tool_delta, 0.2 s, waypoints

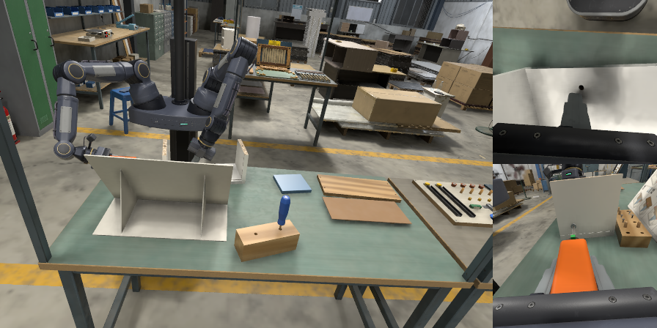R -433 634 1024, 93 29 22, 23 0 -97, 42. L -170 651 1077, -42 90 -9, 91 42 1, 0. Base. Camera 682, 5 49 87, 99 -11 0

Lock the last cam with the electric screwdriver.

R499501496500501500490 L501506513500499500500 B500500500
